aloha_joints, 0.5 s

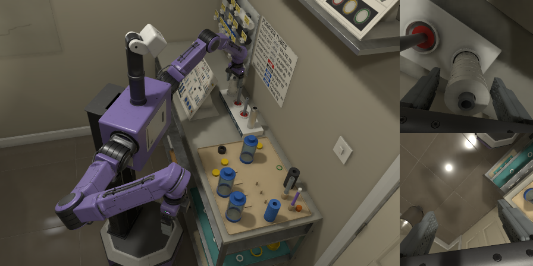R joints 169 78 43 108 0 -156 95, 380 -409 400, 0 0 -100, 0 100 0, 94. L joints 145 46 -51 73 21 -60 8, 303 730 129, 0 1 -100, -86 52 0, 80. Torso joints 825. Base. Camera 583 -925 1366, -19 67 -72, 94 34 7
[2.535, 0.802, -0.888, 1.279, 0.365, -1.049, 0.141, 0.85, 2.951, 1.370, 0.752, 1.879, -0.009, -2.723, 1.664, 1.00, 0.825, 0.000, 0.000, 0.000]

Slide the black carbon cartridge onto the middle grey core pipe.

[2.597, 0.750, -0.933, 1.294, 0.381, -1.111, 0.163, 0.85, 2.954, 1.372, 0.750, 1.879, -0.007, -2.727, 1.666, 1.00, 0.825, 0.000, 0.000, 0.000]
